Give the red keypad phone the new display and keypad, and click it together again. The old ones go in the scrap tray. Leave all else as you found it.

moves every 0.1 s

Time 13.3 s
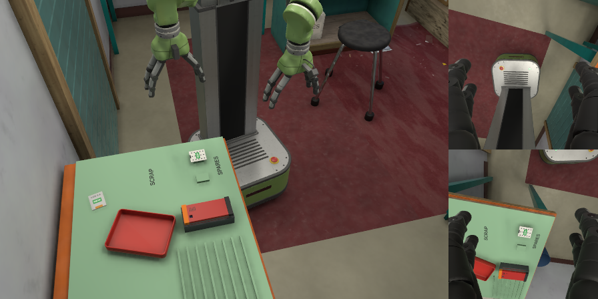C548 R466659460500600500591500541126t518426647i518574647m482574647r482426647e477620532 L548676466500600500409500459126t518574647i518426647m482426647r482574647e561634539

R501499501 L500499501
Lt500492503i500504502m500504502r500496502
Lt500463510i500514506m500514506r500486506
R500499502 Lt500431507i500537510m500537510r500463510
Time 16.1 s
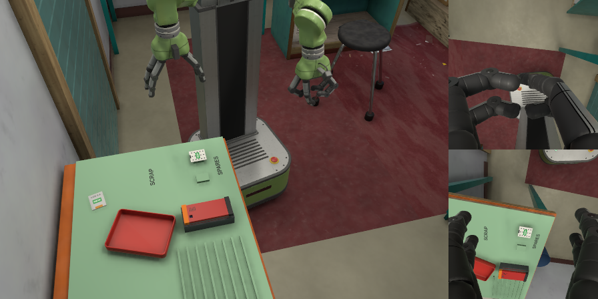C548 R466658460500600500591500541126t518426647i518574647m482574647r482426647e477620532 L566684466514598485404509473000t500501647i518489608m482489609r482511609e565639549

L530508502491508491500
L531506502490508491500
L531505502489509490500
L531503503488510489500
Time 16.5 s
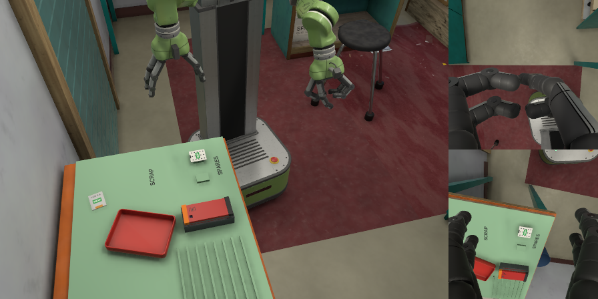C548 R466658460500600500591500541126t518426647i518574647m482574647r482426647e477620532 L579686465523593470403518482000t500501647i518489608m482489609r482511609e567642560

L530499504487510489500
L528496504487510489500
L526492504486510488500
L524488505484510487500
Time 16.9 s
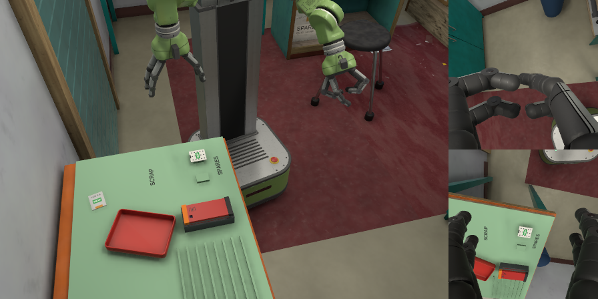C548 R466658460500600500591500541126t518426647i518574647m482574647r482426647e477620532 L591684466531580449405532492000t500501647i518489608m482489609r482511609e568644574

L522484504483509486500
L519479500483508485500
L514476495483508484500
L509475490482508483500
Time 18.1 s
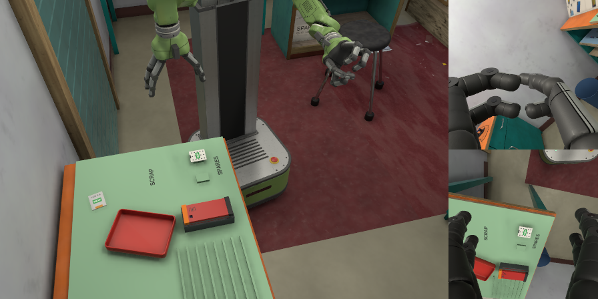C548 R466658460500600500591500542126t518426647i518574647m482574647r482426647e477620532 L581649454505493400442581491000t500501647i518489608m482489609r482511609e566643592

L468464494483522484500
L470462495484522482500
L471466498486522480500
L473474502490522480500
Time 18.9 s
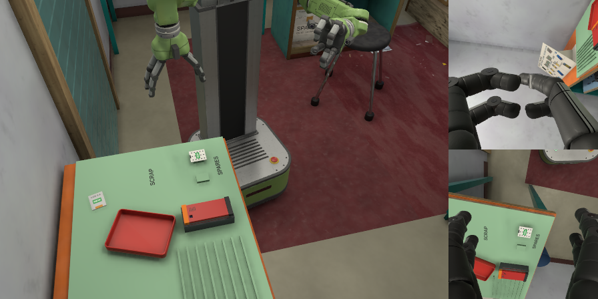C548 R466658460500600500591500541126t518426647i518574647m482574647r482426647e477620532 L557633457437487423489599492000t500501647i518489608m482489609r482511609e568644578

L494513516505518479500
L499518517507517479500
L505520518509515479500
L511521520510513480500
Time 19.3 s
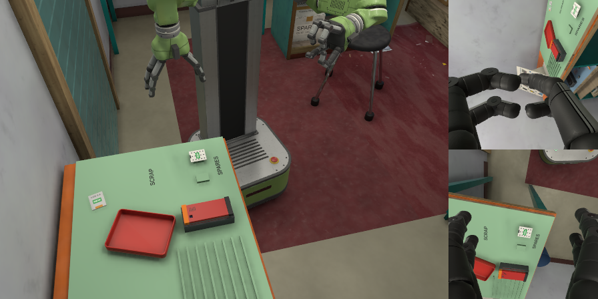C548 R466658460500600500591500541126t518426647i518574647m482574647r482426647e477620532 L556641464422513438516599501000t500501647i518489608m482489609r482511609e571644571

L516520521510511481500
L519520522511510481500
L521518522511509482500
L523515521511507484500
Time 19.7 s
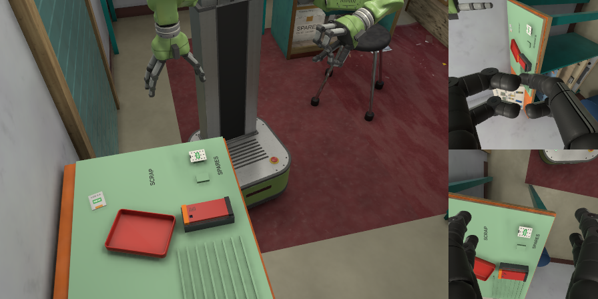C548 R466658460500600500591500541126t518426647i518574647m482574647r482426647e477620532 L565652476423546456545588512000t500501647i518489608m482489609r482511609e575643567

L525513520511506485500
L524511520511505486500
L523509519510504487500
L521507517508504489500
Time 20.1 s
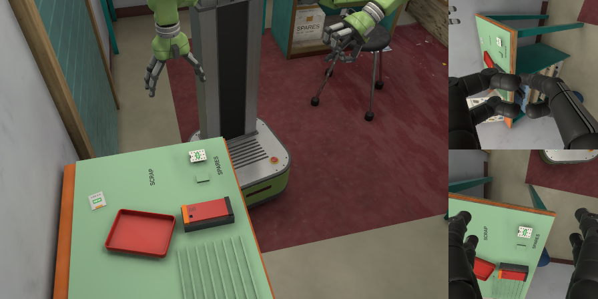C548 R466658460500600500591500542126t518426647i518574647m482574647r482426647e477620532 L576658484431566470563575521000t500501647i518489608m482489609r482511609e578641564

L519505515507503491500
L516503513506502492500
L512502510505502494500
L508501508504501495500
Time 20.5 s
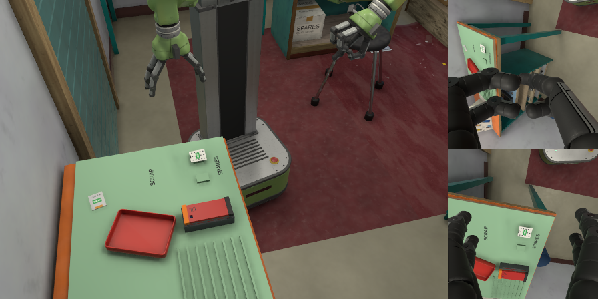C548 R466658460500600500591500542126t518426647i518574647m482574647r482426647e477620532 L583660490438575478571566525000t500501647i518489608m482489609r482511609e579636563

L506500505
Le498475503
hold
hold
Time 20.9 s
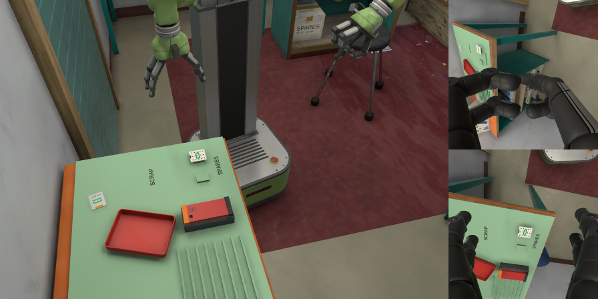C548 R466658460500600500591500541126t518426647i518574647m482574647r482426647e477620532 L584660490439576478572565525000t500501647i518489608m482489609r482511609e579634564

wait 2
Le498477503
Le498477503
Le498477503
Le498477503
L500499501
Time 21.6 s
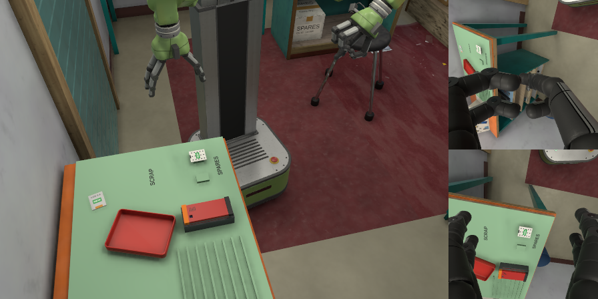C548 R466658460500600500591500541126t518426647i518574647m482574647r482426647e477620532 L584660490439576478572565525000t500501647i518489608m482489609r482511609e579634564

L500499502
hold
Le497477503
Le498477503
Le498477503
Le498477503
Le498477503
Le498477503
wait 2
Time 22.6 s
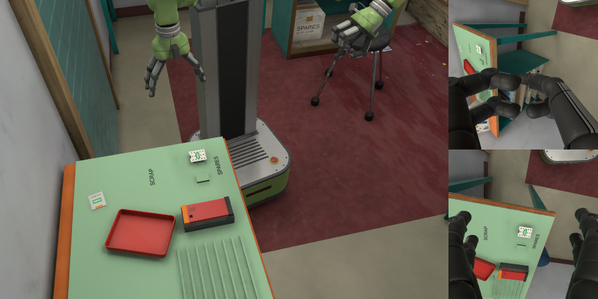C548 R466658460500600500591500541126t518426647i518574647m482574647r482426647e477620532 L584660491439576478572565525000t500501647i518489608m482489609r482511609e578634564

R500501501 L500500501
R500505501e500506500 L500505501e500502499
R500512501e500513500 L500512501e500508500
R499519501e500518500 L499519501e500516500
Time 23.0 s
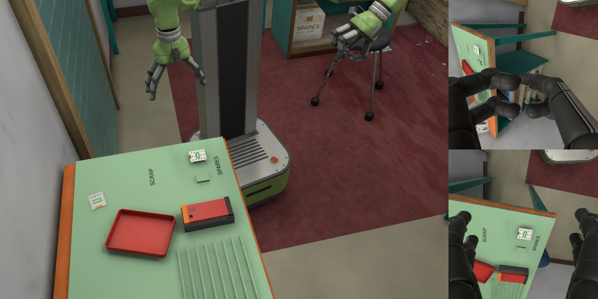C548 R466663460500600500591500542126t518426647i518574647m482574647r482426647e477622532 L584664491439576478572565525000t500501647i518489608m482489609r482511609e578635564

R499522501e500521501 L499522501e500520500
R500520501e500520500 L499520501e500520499
R500519501e500520500 L500519501e500520499
R500518501e500520500 L500519501e501520499
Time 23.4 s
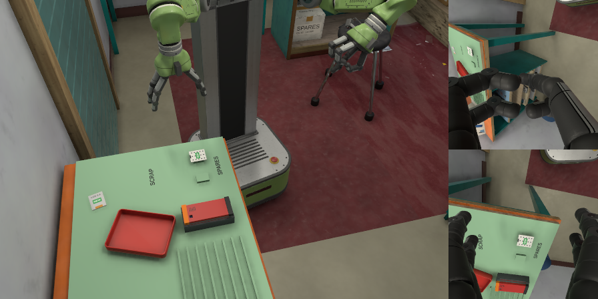C548 R466672460500600500591500542126t518426647i518574647m482574647r482426647e477632532 L584673491439576478572565525000t500501647i518489608m482489609r482511609e578644564

R500519501e500520500 L500519501e501520499
R500519501e500519500 L500519501e501519499
R500519501e500519500 L500518501e500519499
R500517501e500519500 L500518501e501519499
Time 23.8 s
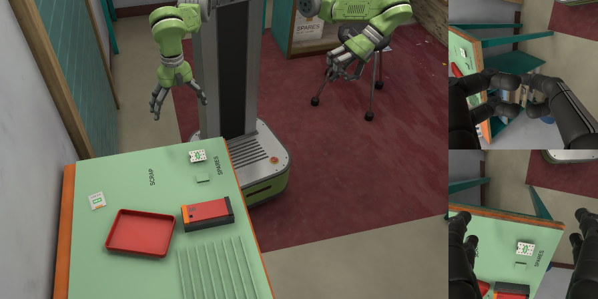C548 R466680460500600500591500541126t518426647i518574647m482574647r482426647e477640532 L584681491439576478572565525000t500501647i518489608m482489609r482511609e578653564

R499513501e500516499 L500514501e501517498
R499507501e499510499 Le501510498
R500502501e500504500 L499501501
hold
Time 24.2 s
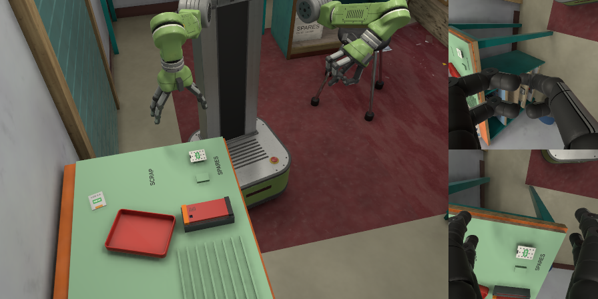C548 R466683460500600500591500542126t518426647i518574647m482574647r482426647e477645532 L584684491439576478572565525000t500501647i518489608m482489609r482511609e578658564

hold
L500499501
R500499500
R506499492e499497493
R514499482e500493485 Le500501500
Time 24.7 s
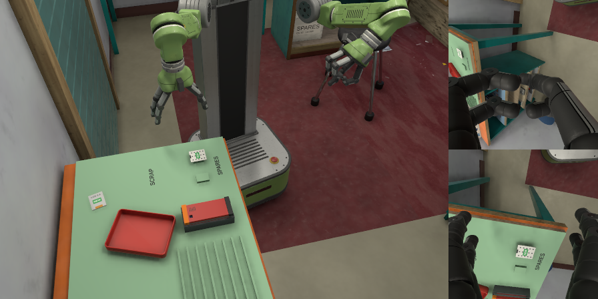C548 R467683458500600500591500541126t518426647i518574647m482574647r482426647e477644531 L584684491439576478572565525000t500501647i518489608m482489609r482511609e578658564

R523499471e501492476
R530499465e503496468
R537498470e506499471
R543497482e509501481
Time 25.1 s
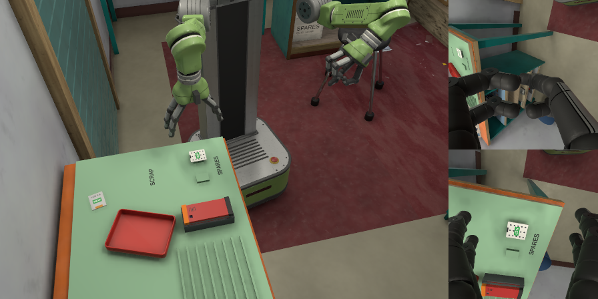C548 R480683445500600501591500541126t518426647i518574647m482574647r482426647e478642519 L584684490439576478572565526000t500501647i518489608m482489609r482511609e578658564

R542495504e508500501
R539495526e505497521 Le500501500
R535496539
R532496543
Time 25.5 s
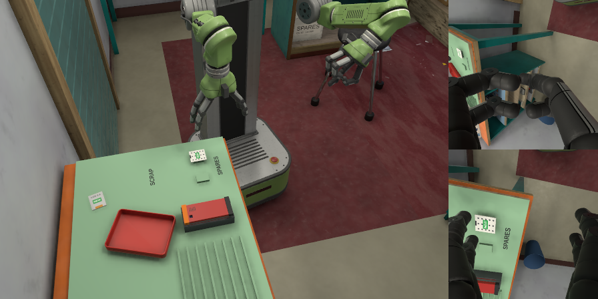C548 R497681452499600500591501541126t518426647i518574647m482574647r482426647e481641525 L584684491439576478572565525000t500501647i518489608m482489609r482511609e578659564

R531496542
R531497541
R531498542
R531497543
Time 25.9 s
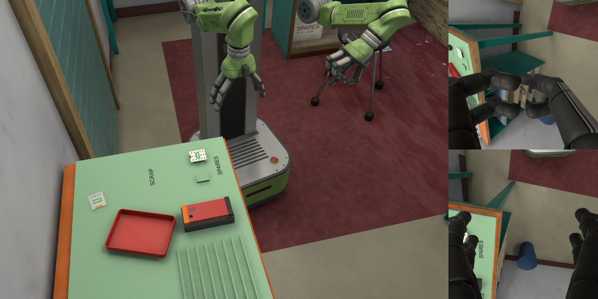C548 R511680471499600499591501541126t518426647i518574647m482574647r482426647e478642536 L584684491439576478572565525000t500501647i518489608m482489609r482511609e578659564

R531497543
R530497542
R526497536
R520498528
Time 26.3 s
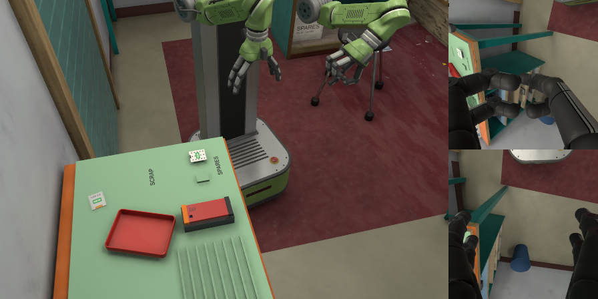C548 R524678488500600499591501541126t518426647i518574647m482574647r482426647e475643541 L584684491439576478572565525000t500501647i518489608m482489609r482511609e578659564

R511499517
hold
hold
hold
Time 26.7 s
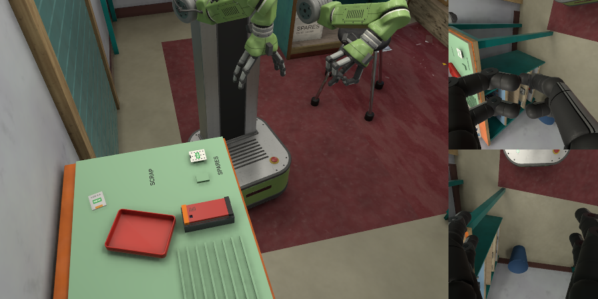C548 R527678492500600500591500541126t518426647i518574647m482574647r482426647e474643541 L584684491439576478572565525000t500501647i518489608m482489609r482511609e578659564

R500499501
B500501499
B502503496
B506506491
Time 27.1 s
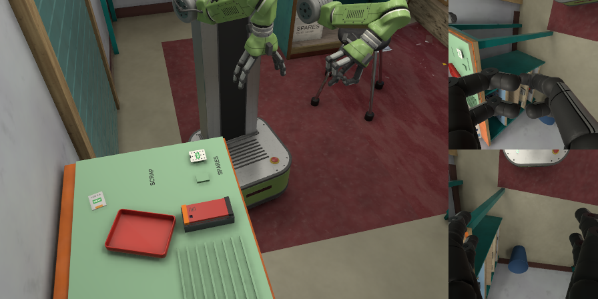C548 R527678492500600500591500541126t518426647i518574647m482574647r482426647e474643541 L584684490439576479572565525000t500501647i518489608m482489609r482511609e579659563

B510510486
B513514480
L502501499501500500500 B516517475
B519520469
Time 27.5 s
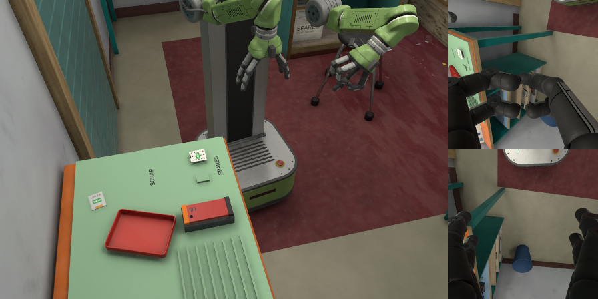C548 R530678488500600500594500535126t518426647i518574647m482574647r482426647e480643541 L587684482438577483574564520000t500501647i518489608m482489609r482511609e586658557

B522524464
B525527460
B529530456
B532532451
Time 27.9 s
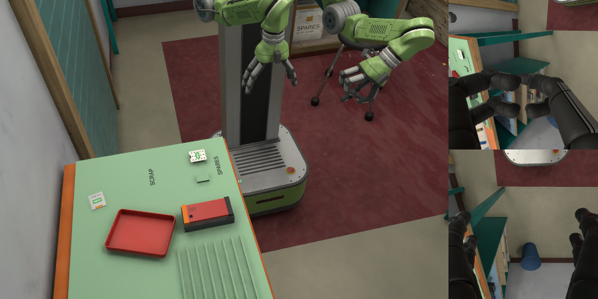C548 R534678481500600500597500522126t518426647i518574647m482574647r482426647e491643540 L590684468436577491576564511000t500501647i518489608m482489609r482511609e598658543

B534535446
B537538443
B540540439
B542542436
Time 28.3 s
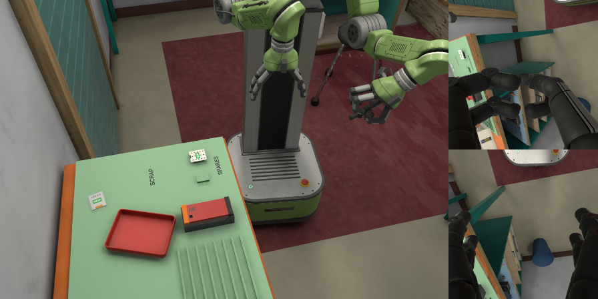C548 R539678470500600500600500504126t518426647i518574647m482574647r482426647e506643536 L592684447436577503577564497000t500501647i518489608m482489609r482511609e612658520

B544544433
L500500500 B546545430
B547547427
B549548425
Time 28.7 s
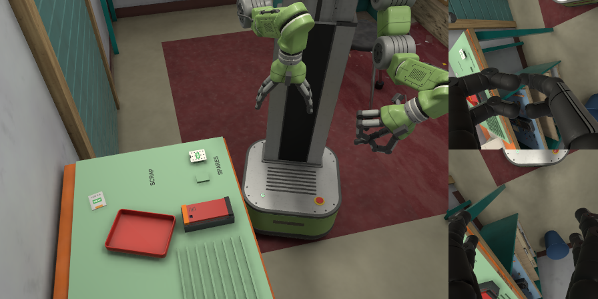C548 R542678456500600500598500483126t518426647i518574647m482574647r482426647e524643527 L589684422438577517574564480000t500501647i518489608m482489609r482511609e624658490

B550549423
B551550422
B552551421
B553552420
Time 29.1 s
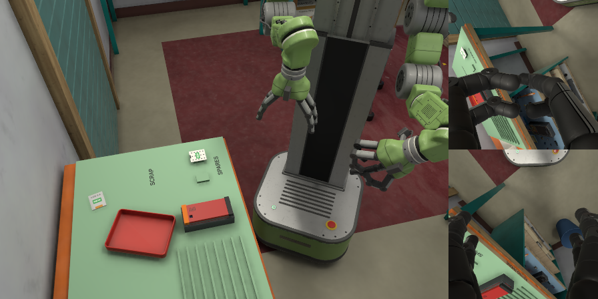C548 R542678440500600500591500459126t518426647i518574647m482574647r482426647e541643514 L579684396444577531567564463000t500501647i518489608m482489609r482511609e629658453

B553552420
B553551420
B552551421
B552551421
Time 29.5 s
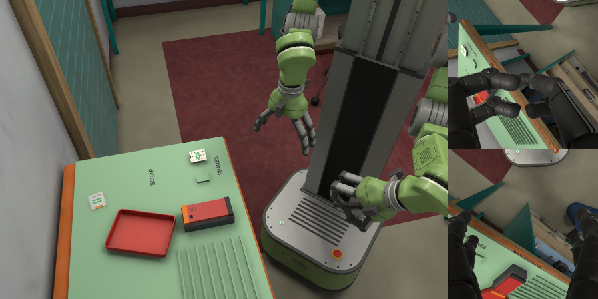C548 R538678425500600500581500441126t518426647i518574647m482574647r482426647e555643496 L565684375452576543558564450000t500501647i518489608m482489609r482511609e626658416

B551550422
B550549424
B549548426
B547546428
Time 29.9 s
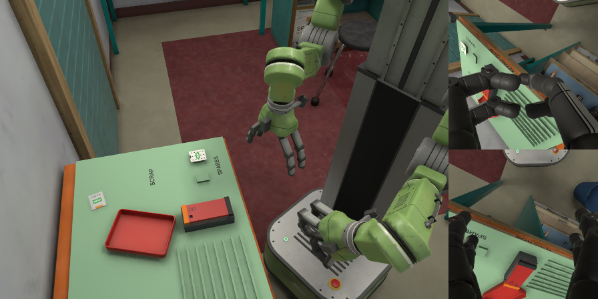C548 R530678410500600500562500422126t518426647i518574647m482574647r482426647e563643476 L542684354465576554543564436000t500501647i518489608m482489609r482511609e614658382

B546545430
B544544433
B541542436
B539539439
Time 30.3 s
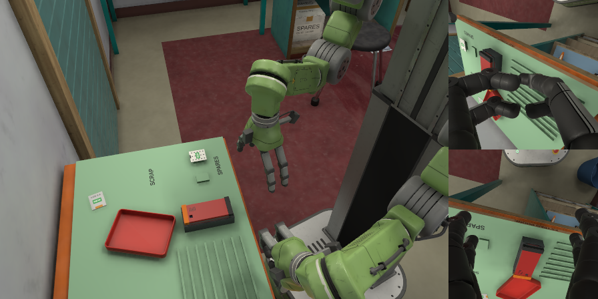C548 R522678401500600500547500412126t518426647i518574647m482574647r482426647e567643457 L524685344475576559531564430000t500501647i518489608m482489609r482511609e596658355

B537537443
B534535448
B531532452
B528529456
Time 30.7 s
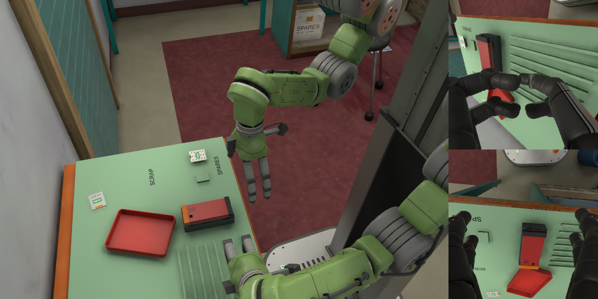C548 R512678394500600500531500405126t518426647i518574647m482574647r482426647e567643443 L504684337486576563517564425000t500501647i518489608m482489609r482511609e579658336

B525526460
R501500502 B521523465
B518520470
B515517476
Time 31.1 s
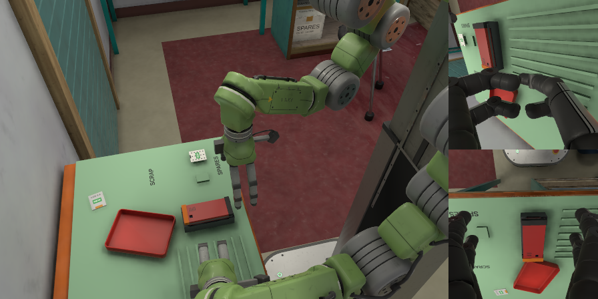C548 R506678390500600500521500402126t518426647i518574647m482574647r482426647e566643433 L493684335493577564510564424000t500501647i518489608m482489609r482511609e566658326

B512513481
B509509486
B506506491
hold
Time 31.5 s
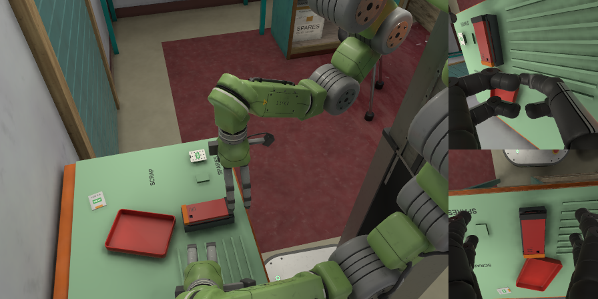C548 R504678389500600500517500401126t518426647i518574647m482574647r482426647e565643429 L488685335495577564507564424000t500501647i518489608m482489609r482511609e560658322

hold
hold
hold
hold
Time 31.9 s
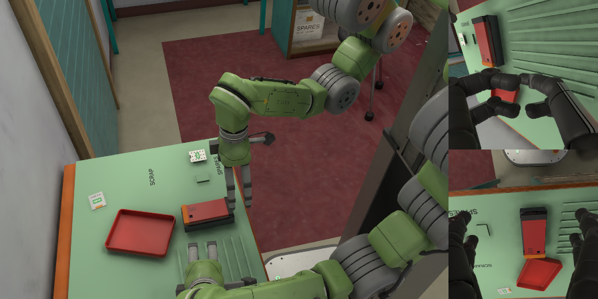C548 R504678390500600500517500401126t518426647i518574647m482574647r482426647e565643429 L489684335495577564507564424000t500501647i518489608m482489609r482511609e560658322

hold
R487500496500502500500t500503500i500497500m500497500r500503500
R473500492500504500500t500508500i500492500m500492500r500508500e478495486
R461499489500505500500t500512500i500488500m500488500r500512500e469488481 Le500500500
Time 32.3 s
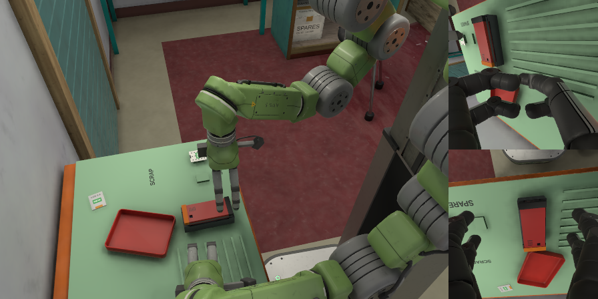C548 R496678387501600500513500401120t518432647i518568647m482568647r482432647e560642425 L488684335495577564507564424000t500501647i518489608m482489609r482511609e560658322

R453499486500506501500t500510500i500489500m500489500r500511500e462490479
R449499485500507501500t500508500i500489500m500489500r500511500e457493478
R449499485500507501500t500506500i500489500m500489500r500511500e456493478
R449499485499507501500t500505500i500489500m500489500r500511500e456494479
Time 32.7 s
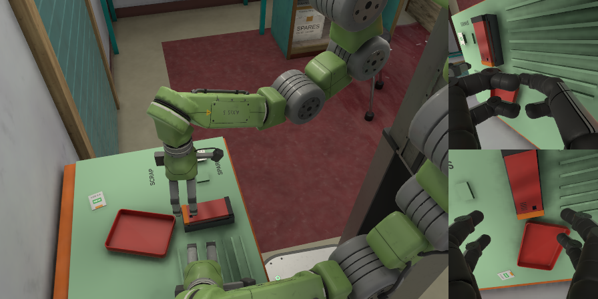C548 R473679381501600501503501400094t518443647i518554647m482554647r482446647e541637416 L488684335495577564507564424000t500501647i518489608m482489609r482511609e560658322

R449499485499507501500t500506500i500489500m500489500r500511500e455495480
R449498485500507502500t500507500i500489500m500489500r500511500e455493480
R449499486500508502500t500508500i500489500m500489500r500511500e455490481
R450503486499508501500t500508500i500496500m500496500r500504500
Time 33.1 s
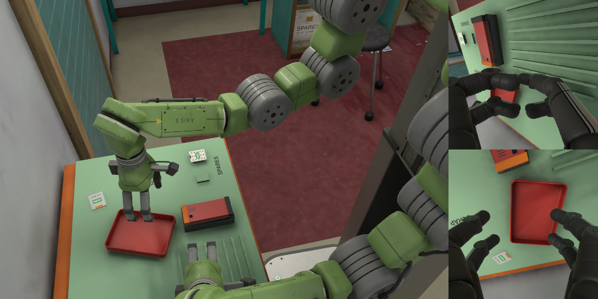C548 R451679374501600501492501400073t518452647i518541647m482541647r482459647e521633407 L488684335495577564507564424000t500501647i518489608m482489609r482511609e560658322

R453509486499507501500t500509500i500495500m500495500r500505500
R466521490499505502500t500509500
R481533495t500500499i500495499m500495499r500505499
R493535498t500512498i500478495m500478495r500522495
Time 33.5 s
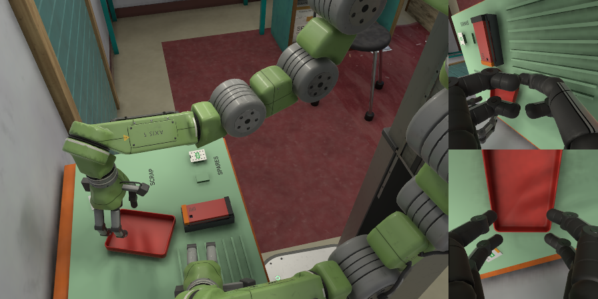C548 R438688370501600501486501401062t518460647i518537647m482537647r482463647e508633402 L488685335495577564507564424000t500501647i518489608m482489609r482511609e561658322

R499529500t500501500i500498500m500498500r500502500
R501517501t500516498i500485497m500485497r500515497
Rt500498501i500511502m500511502r500489502
Ri500509501m500509501
